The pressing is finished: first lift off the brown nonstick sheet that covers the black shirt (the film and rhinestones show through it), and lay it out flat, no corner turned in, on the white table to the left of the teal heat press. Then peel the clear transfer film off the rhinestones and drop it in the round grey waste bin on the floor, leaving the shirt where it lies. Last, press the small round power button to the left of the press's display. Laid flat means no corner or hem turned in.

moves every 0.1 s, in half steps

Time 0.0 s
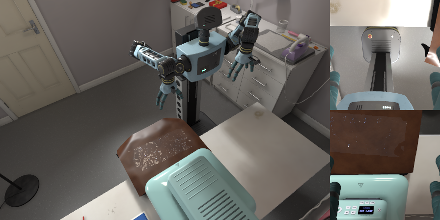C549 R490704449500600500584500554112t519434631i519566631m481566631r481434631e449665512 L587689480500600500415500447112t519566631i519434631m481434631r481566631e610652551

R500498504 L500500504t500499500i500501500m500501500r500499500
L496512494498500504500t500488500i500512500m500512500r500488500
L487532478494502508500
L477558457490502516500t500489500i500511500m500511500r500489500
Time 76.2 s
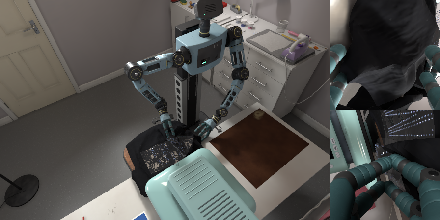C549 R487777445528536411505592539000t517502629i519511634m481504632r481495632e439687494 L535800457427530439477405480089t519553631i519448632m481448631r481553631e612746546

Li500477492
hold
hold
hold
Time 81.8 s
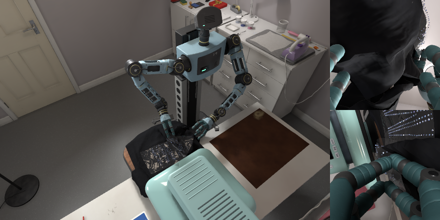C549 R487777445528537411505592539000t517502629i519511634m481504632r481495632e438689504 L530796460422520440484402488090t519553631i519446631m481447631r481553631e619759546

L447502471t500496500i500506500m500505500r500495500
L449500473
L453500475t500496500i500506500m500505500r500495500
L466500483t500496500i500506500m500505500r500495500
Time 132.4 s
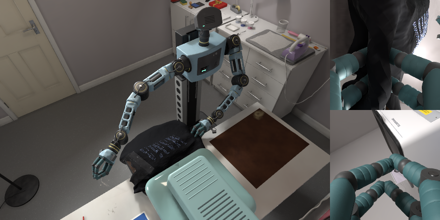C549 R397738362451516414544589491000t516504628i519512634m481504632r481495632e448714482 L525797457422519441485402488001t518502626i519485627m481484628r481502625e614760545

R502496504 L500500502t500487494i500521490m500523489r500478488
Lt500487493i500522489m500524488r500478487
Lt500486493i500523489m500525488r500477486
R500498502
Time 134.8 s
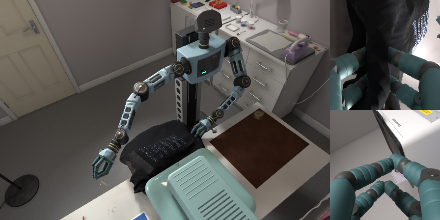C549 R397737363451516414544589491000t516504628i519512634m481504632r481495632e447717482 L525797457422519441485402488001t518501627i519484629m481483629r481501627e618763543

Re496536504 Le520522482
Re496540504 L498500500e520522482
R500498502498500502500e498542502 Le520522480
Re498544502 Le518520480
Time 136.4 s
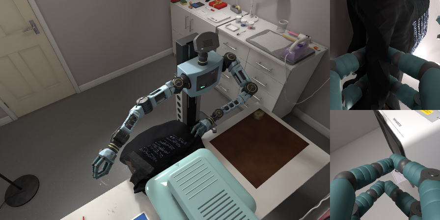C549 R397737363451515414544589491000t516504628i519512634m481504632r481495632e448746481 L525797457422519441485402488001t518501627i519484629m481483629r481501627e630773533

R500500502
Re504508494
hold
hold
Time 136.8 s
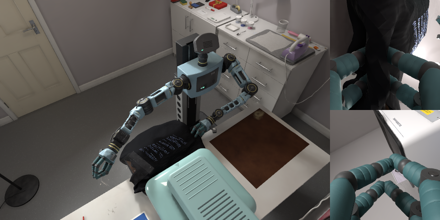C549 R397737363451515414544590491000t516504628i519512634m481504632r481495632e448747481 L525797457422519441485402489001t518501627i519484629m481483629r481501627e631774533

hold
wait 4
R498514500 L506498502
R496530496500502500500 L516494504
R494552492 L524490507
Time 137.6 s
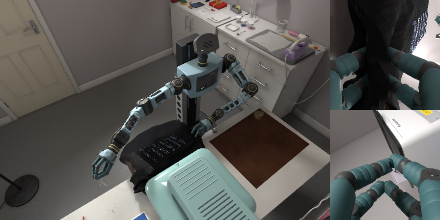C549 R397739363451515414544590491000t516504628i519512634m481504632r481495632e448748481 L526797458422519441485402488001t518501627i519484629m481483629r481501627e631773533

R496566490 L530488511500498500500r500475483
R500578490500502500500 L532486513m500528485
R500588492 L534486511
R502592492500504500500 L532486511i500527486
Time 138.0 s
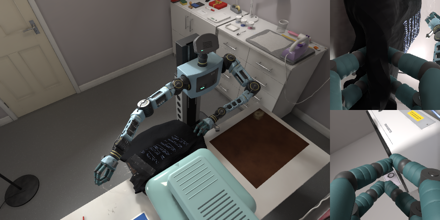C549 R396752360450515415544590490000t516504628i519512634m481504632r481495632e449750480 L531795459422519440485402488001t518501627i519484629m481483629r481500627e636771535

R504590494 L530488511
R508582496 L530488511t500484491
R508572498502502500500 L530486513
R508560500 L532486513
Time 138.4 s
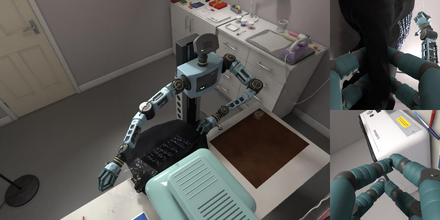C549 R397767358449515415543589490000t516504628i519512634m481504632r481495632e451754478 L535793460422519440485402488001t518500628i519484629m481483629r481500627e640769537

R508550502 L532486513m500529485
R506538502500504500500 L534488511
R506526502 L532486513
R502514502 L532486513r500475482
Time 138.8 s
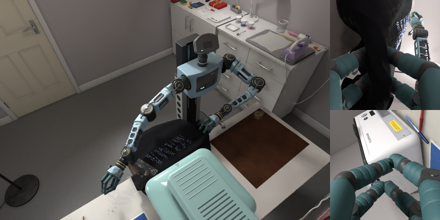C549 R398775358448516416544589490000t516504628i519512634m481504632r481495632e453757476 L540790462422519440485402488001t518500628i519484629m481483630r481500628e644767539

R502504504 L532486513t500484490
L534488513i500528485
L534488511
L526492511
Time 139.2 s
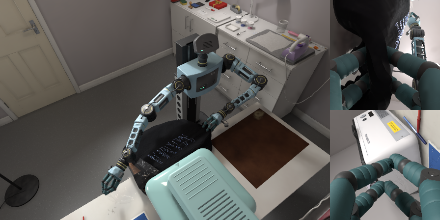C549 R399776358448516416544589490000t516504628i519512634m481504632r481495632e453758476 L545788463422519440485402488001t518500628i519484629m481483630r481501628e648764542

Lr500474482
hold
hold
hold
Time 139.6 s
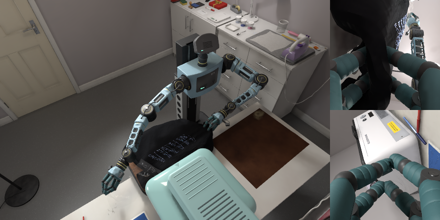C549 R399776358448516416544589490000t516504628i519512634m481504632r481495632e453758476 L546788463422519440485402488001t518500628i519484629m481482630r481500628e649763543

hold
hold
hold
hold
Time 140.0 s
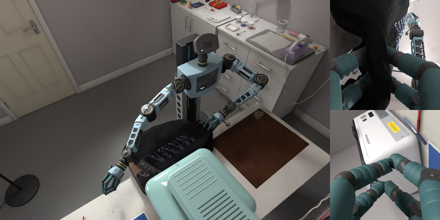C549 R398776358448516416544589490000t516504628i519512634m481504632r481495632e453758476 L546788464422519440485402488001t518500628i519484629m481482630r481500628e649763543

hold
hold
hold
hold
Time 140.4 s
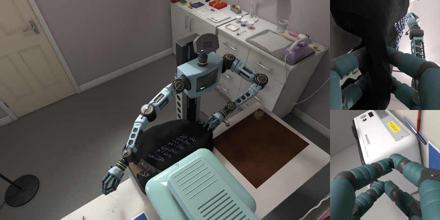C549 R398776358448516416544589490000t516504628i519512634m481504632r481495632e453758476 L546788464422519440485402488001t518500628i519484629m481482630r481500628e649763543

hold
hold
hold
hold
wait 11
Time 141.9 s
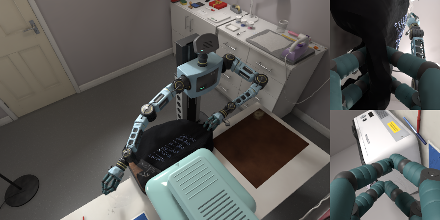C549 R398776358448516416544589490000t516504628i519512634m481504632r481495632e453758476 L546788464422519440485402488001t518500628i519484629m481482630r481500628e649763543

R492494506 L516498510
R484494510498502502500 L526498517
R478492513498504502500 L536496521
R480492516498506500500 L537496523m500530484
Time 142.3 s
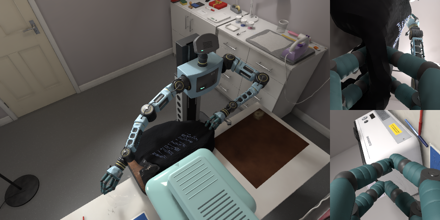C549 R396775359447516417544589489000t516504628i519512634m481504632r481495632e453758476 L550788466422519440485402488001t518500628i519484629m481482630r481500628e651763545

R478492515 L537496523
R476494515500506502500 L537496523
R478494515 L537496523
R478494515500506502500 L537496523
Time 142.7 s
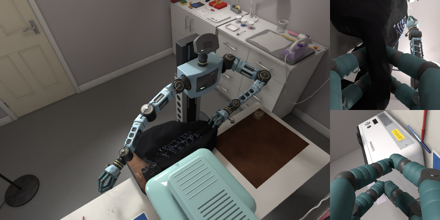C549 R392775361445516418543590488000t516504628i519512634m481504632r481495632e453757476 L556787469422519440485402488001t518500628i519484629m481482630r481500628e655762550

R476492515 L537498523
R478492515498506500500 L535498523
L526498517
L518498510
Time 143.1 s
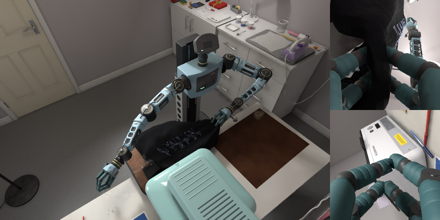C549 R390775363443516419543589487000t516504628i519512634m481504632r481495632e453757476 L560787472422519440485402488001t518500628i519484629m481482630r481500628e659760555

hold
R498494504
hold
hold
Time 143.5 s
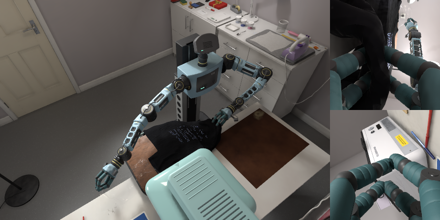C549 R389775363442515420543589486000t516504628i519512634m481504632r481495632e453757476 L562787472422519440485402488001t518500628i519484629m481482630r481500628e659760556

hold
hold
L500500502
hold
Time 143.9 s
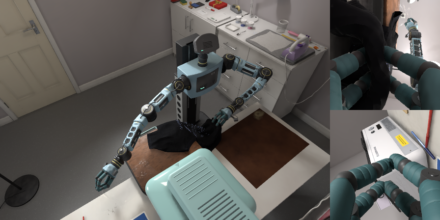C549 R389775363442515420543589486000t516504628i519512634m481504632r481495632e453757476 L561787472422519440485402488001t518500628i519484629m481482630r481500628e659760556

hold
hold
hold
hold
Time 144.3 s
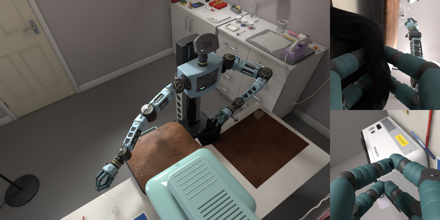C549 R389775363442515420543589486000t516504628i519512634m481504632r481495632e453757476 L561787472422519440485402488001t518500628i519483629m481482630r481500628e659760556

hold
hold
hold
hold
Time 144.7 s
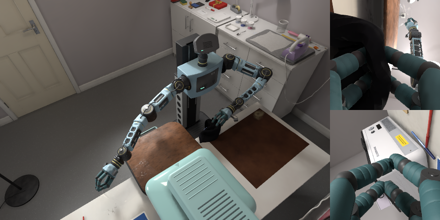C549 R389774363442515420543589486000t516504628i519512634m481504632r481495632e453757476 L561787472422519440485402488001t518500628i519484629m481482630r481500628e659760556

hold
hold
hold
hold
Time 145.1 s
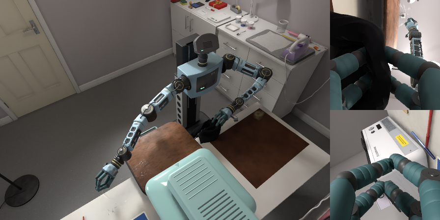C549 R389774363442515420543589486000t516504628i519512634m481504632r481495632e453757476 L561787472422519440485402488001t518500628i519483629m481482630r481500628e659760556

hold
hold
hold
hold
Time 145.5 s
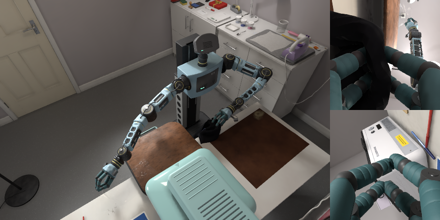C549 R389774363442515420543589486000t516504628i519512634m481504632r481495632e453757476 L561787472422519440485402488001t518500628i519484629m481482630r481500628e659760556

hold
hold
hold
hold
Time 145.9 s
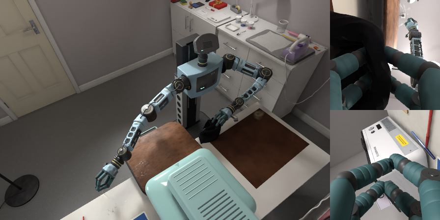C549 R389774363442515420543589486000t516504628i519512634m481504632r481495632e453757476 L561787472422519440485402488001t518500628i519484629m481482630r481500628e659760556

hold
hold
hold
hold
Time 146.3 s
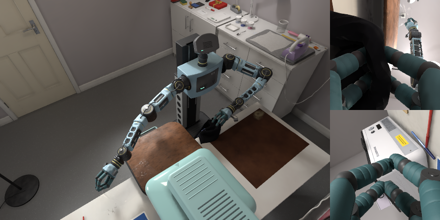C549 R389774363442515420543589486000t516504628i519512634m481504632r481495632e453757476 L561787472422519440485402488001t518500628i519484629m481482630r481500628e659760556

hold
hold
hold
hold
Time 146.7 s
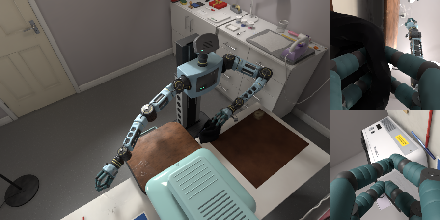C549 R389774363442515420543589486000t516504628i519512634m481504632r481495632e453757476 L561787472422519440485402488001t518500628i519484629m481482630r481500628e659760556

hold
hold
hold
hold
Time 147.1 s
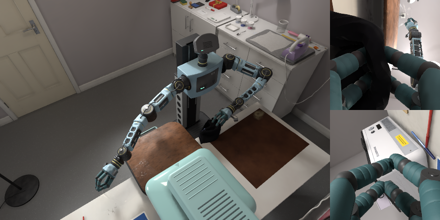C549 R389774363442515420543589486000t516504628i519512634m481504632r481495632e453757476 L561787472422519440485402488001t518500628i519484629m481482630r481500628e659760556

hold
hold
hold
hold
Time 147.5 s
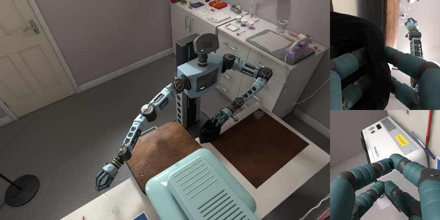C549 R389774363442515420543589486000t516504628i519512634m481504632r481495632e453757476 L561787472422519440485402488001t518500628i519484629m481482630r481500628e659760556

hold
hold
hold
hold
